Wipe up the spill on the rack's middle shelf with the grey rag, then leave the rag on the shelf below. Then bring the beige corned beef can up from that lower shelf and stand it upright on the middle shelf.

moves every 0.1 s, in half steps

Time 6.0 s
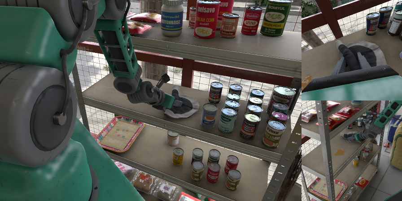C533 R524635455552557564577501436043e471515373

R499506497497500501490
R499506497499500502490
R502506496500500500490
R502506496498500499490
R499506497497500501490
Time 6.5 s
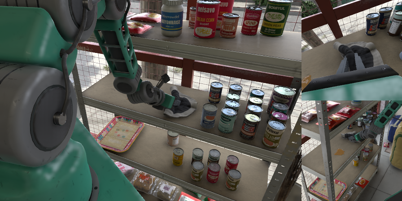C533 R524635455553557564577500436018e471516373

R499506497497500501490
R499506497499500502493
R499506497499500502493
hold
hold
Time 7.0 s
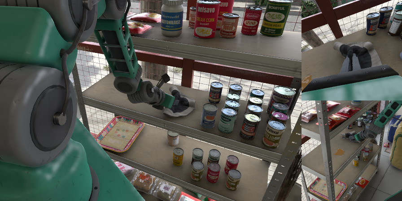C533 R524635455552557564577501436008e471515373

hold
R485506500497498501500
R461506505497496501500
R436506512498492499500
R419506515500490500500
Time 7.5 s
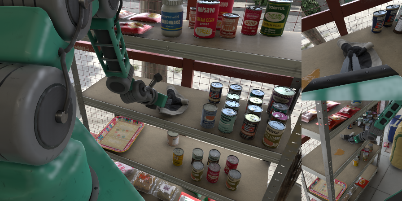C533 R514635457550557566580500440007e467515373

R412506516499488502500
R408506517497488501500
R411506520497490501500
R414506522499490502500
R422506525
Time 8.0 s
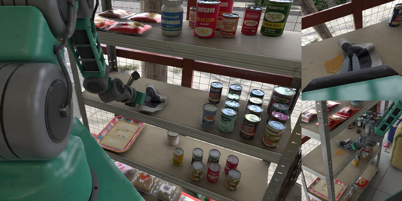C533 R491635462543557570585500447007e454515374

R427506527
R431506529
R435506530
R435504530
R434504532
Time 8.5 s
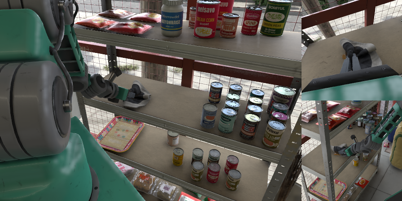C533 R473635471543557570585501447007e443519375

R436504533
R438504537
R462504542
R497504547
R532506531
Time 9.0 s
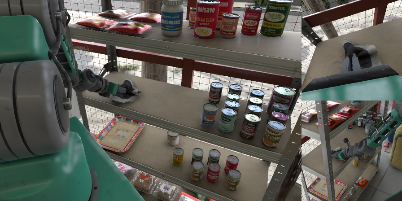C533 R465635482543557570585501447007e437526377

R554506502
R564506478
R569506467
R570506465
R568506464
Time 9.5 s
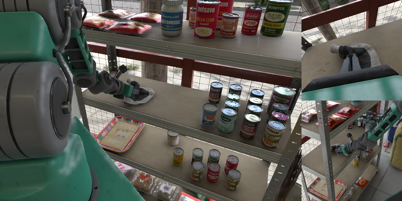C533 R481635476542557570585501448007e446522377

R569506462
R569508462
R543508460
R507506453
R472508468
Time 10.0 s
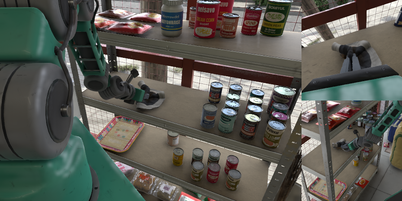C533 R491635466542557571585501448007e454517375

R450508500
R438506523
R433506530
R433506530
R432506532
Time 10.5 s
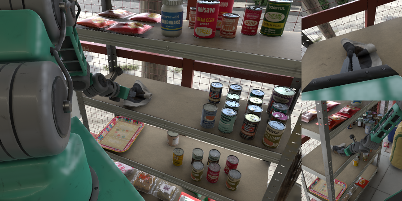C533 R476635472543557570585501447007e443520376

R436506533
R438504537
R469506526
R517506512
R552506492
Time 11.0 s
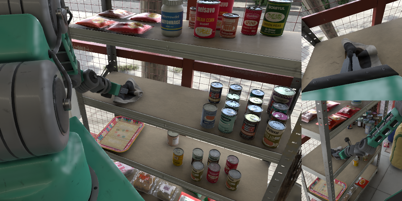C533 R466635479543557570585501448007e438525377

R567506477
R567506466
R568506464
R567506461
R566508459
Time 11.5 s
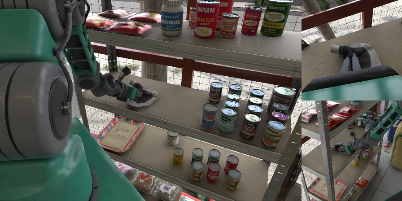C533 R485635471542557571585501448007e449519376

R563508455
R559508449
R551508448
R540508454
R527508468
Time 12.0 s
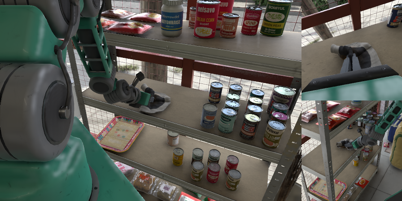C533 R498635460542557571585501448007e458515374

hold
hold
hold
hold
R491486485
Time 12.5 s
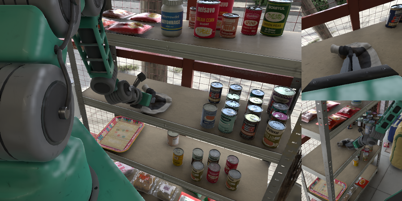C533 R498635459542557570585501448007e459514373

R480474470498500499500
R464468452501500498500
R451476433502502496500
R444486423504504495500
R441494420507504494500
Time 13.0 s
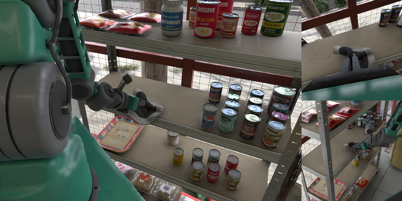C533 R486629443545555571585500447007e449507368

R439498419507504494500
R439498419504506495500
R442496423505506493500
R449496428507504494500
R459498443506502496500
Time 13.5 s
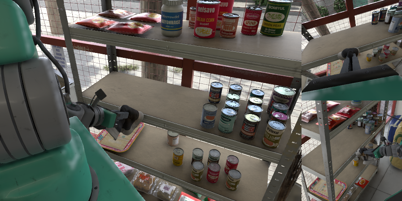C533 R471628422549549572583499444007e427511361

R473498462503502497500
R486500481
R496500494
hold
hold
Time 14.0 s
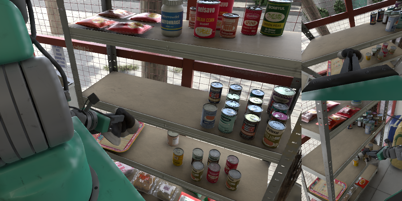C533 R468628418550548572582499443007e422512357

hold
R500504500
R500512500e498512499
R500520500e498520499
R500528500e501528498
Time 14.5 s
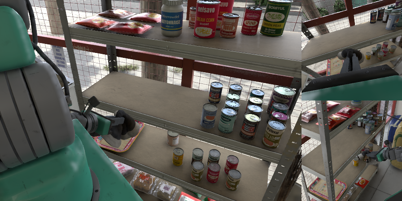C533 R468632418550548572582499443007e422515357

R500534500e501536498
R500542500e498544499
R500550500e497552503
R500550500e497552503
R500548500e499548502
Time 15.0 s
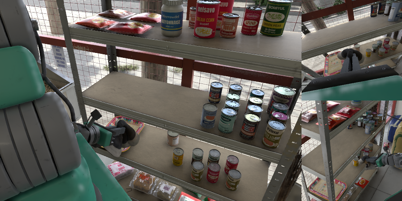C533 R468643418550548572582499443007e421527358

R500546500e500546500
R500544500e501544498
R500544500e500546500
R500542500e500542500
R500542500e500542500
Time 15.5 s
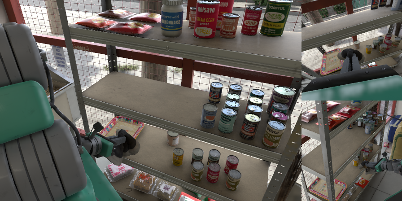C533 R468656419550548572582499443007e421540358

R500540500e500540500
R501540498e500540500
R500538500e501538498
R500540500e500540500
R500540500e500540500
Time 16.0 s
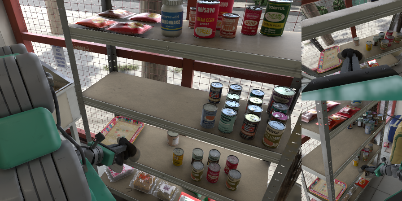C533 R468668419550548572582499443007e421551358

R500538500e500538500
R500536500e500536500
R500536500e500536500
R500534500e500536500
R501534498e500534500
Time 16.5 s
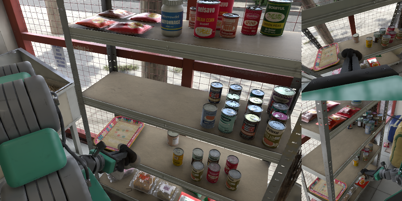C533 R468677419550548572582499443007e421561358

R501534498e500534500
R500532500e500534500
R500530500e500532500
R500530500e500530500
R500530500e500530500
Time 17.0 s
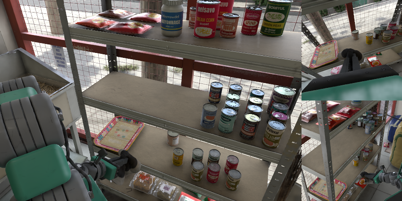C533 R468686418550548572582499443007e421569358

R500528500e501530498
R500530500e501530498
R500532500e500532500
R500530500e500532500
R500526500e501528498
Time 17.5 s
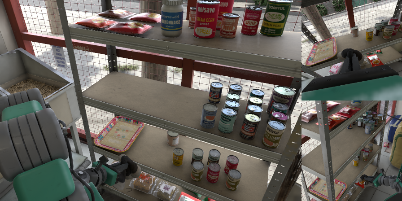C533 R468694418550548572582499443007e421578358

R500522500e503524497
R500514500e503516497
hold
hold
hold
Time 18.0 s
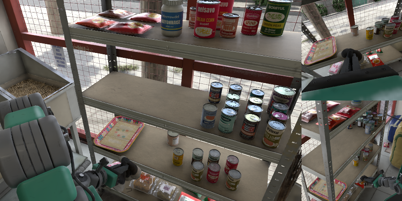C533 R468696419550548572582499443007e422581357

hold
hold
hold
hold
hold
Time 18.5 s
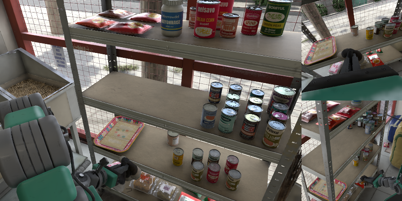C533 R468697419550548572582499443007e422581357

R513500521500502500500
R526502546
R539502571502504501500
R546500585503504499500
R549500593503504499500
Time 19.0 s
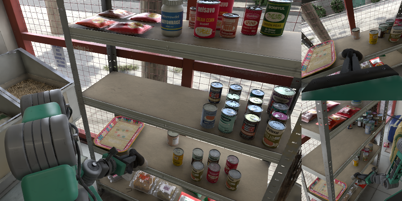C533 R477697435553547571580499441007e431582364

R551498594502504501500
R552498597502504501500
R552500597
R551502594500504500500
R549504593
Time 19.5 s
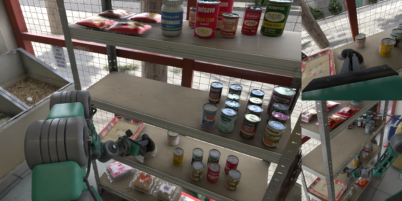C533 R490697458556546569578500438007e444587373

R534520582499502502500
R519538567498502504500
R501550548496502505500
R489554530496500505540
R483550519496498505540
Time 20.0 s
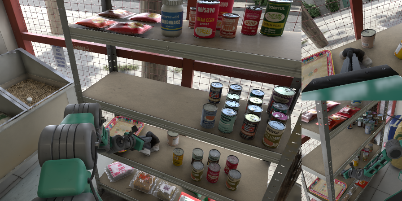C533 R494709475556550567577500436007e448600379

R484542511496500505540
R491524507497500503540
hold
hold
hold
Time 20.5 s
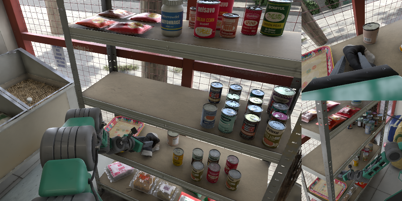C533 R492713476555552566577500436049e448605379

hold
hold
hold
R500476500503500497536
R502452501507500494500
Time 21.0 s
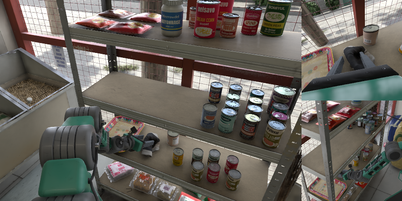C533 R492711476555551566577500436060e447604379

R510436498510502491500
R522432494510506491500
R548454486508508492500
R571484476504510495500
R581506474503508499500
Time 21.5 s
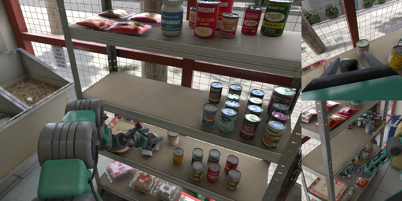C533 R504699473562542566573500432087e450597378

R577508474503506499500
R562510477501504498500
R543506486501504498500
R523502492
hold
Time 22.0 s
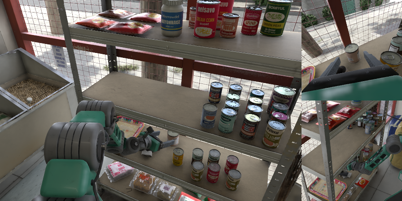C533 R517700469564541565571500429087e458598378

hold
hold
R514508513
R530516526
R538520534500498500500
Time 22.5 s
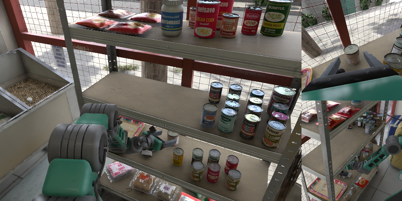C533 R521702473564541565571500429087e460601379

R538518534
R534518532
R531520529
R528518525
R521514522
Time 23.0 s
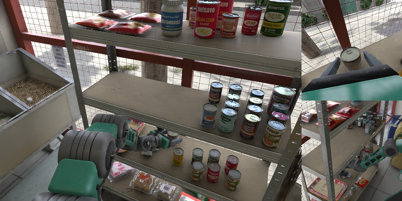C533 R529708481564541565571500430087e465611380

R510506513
R503502503
hold
R500500500500500500460
hold
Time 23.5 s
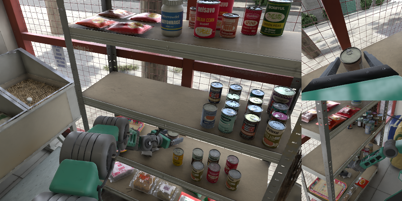C533 R530708482564541565571500430087e466614380

hold
hold
hold
hold
hold
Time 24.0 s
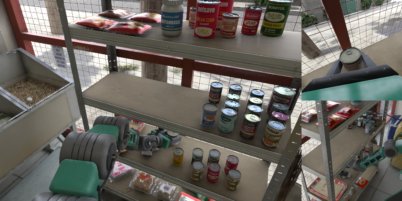C533 R530708482564541565571500430064e466614380

hold
hold
hold
R493482491
R484464478
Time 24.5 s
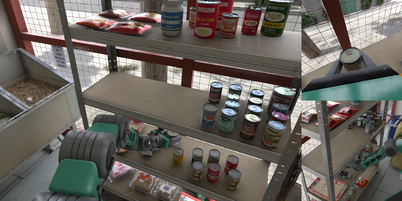C533 R529706480564541565572500430064e466612380

R469450465503500499500
R455452452
R443454440
R438464432
R435480424
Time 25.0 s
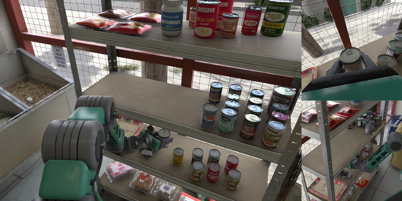C533 R515695465564540566572501430064e458593377

R434490421
R433496419
R433496419
R432498416
R431496418
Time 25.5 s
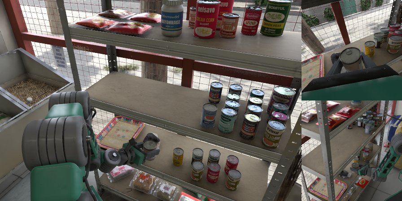C533 R497695442564541566572500430064e444586371

R431494418
R435484419
R448458429
R464428447500504500500
R483406469500506500500
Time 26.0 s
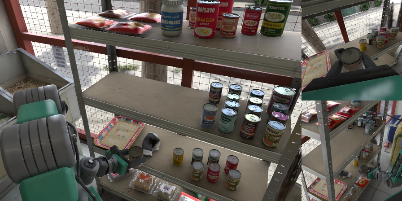C533 R484686426564541565571501430064e430577361

R497396486499506497500
R507392494501508498500
R509390495500508500500
R509388495500508500500
R508390497501508498500
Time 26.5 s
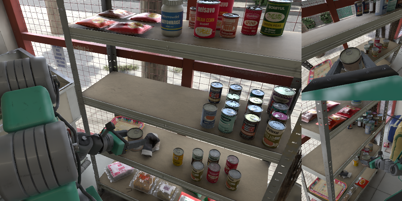C533 R485654423568541561566500425064e436553346

R508392497501508498500
R508390497500506500500
R510390498500506500500
R515396506500508500500
R529410528
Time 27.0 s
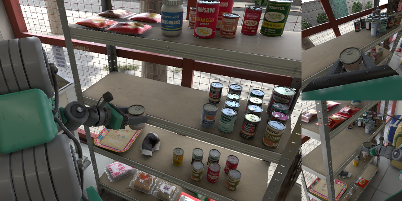C533 R488626424572541557562500421064e444538328

R546432550501504498500
R560464567
R564490578
R566504583
R566508583
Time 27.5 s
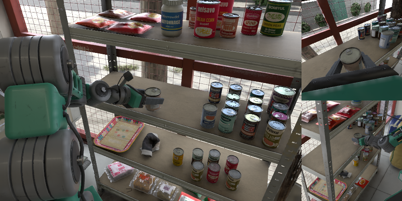C533 R503620441573540555560500420064e449539336

R564512580
R557514575502500501500
R542524555
R525534533
R511530516
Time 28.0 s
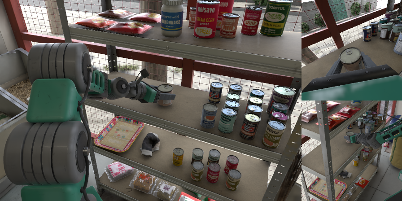C533 R516627458573541555560500420064e453546350

R502522505
hold
R500504500
hold
hold
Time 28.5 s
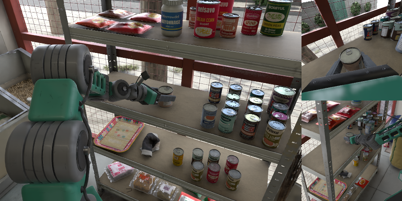C533 R516628458573541555560500420064e454548352

R500500500
hold
hold
hold
hold
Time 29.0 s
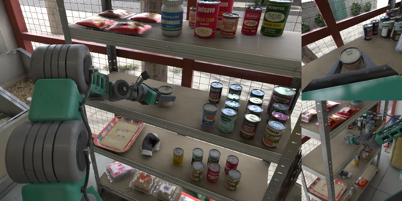C533 R516628458573541555560500420064e454548352

hold
hold
hold
R500500500500500500524
hold
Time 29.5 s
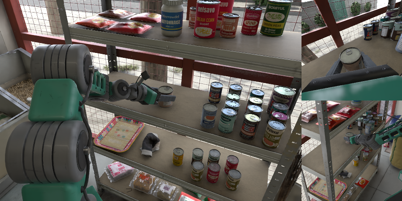C533 R516628458573541555560500420064e454548352

hold
hold
hold
hold
hold
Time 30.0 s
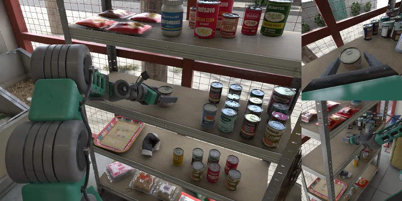C533 R516628458573541555560500420088e454548352

hold
R497500497
R482498486
R465494474
R448490460500498500500
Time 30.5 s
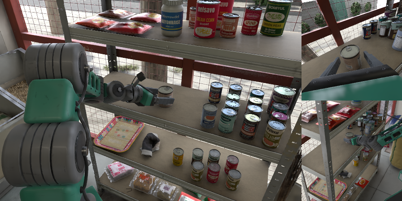C533 R511628455573540556561500420088e452546350

R434486452500496500500
R427482447500494500500
R427482447500490500500
R430480450500488500500
R437482455500488500500
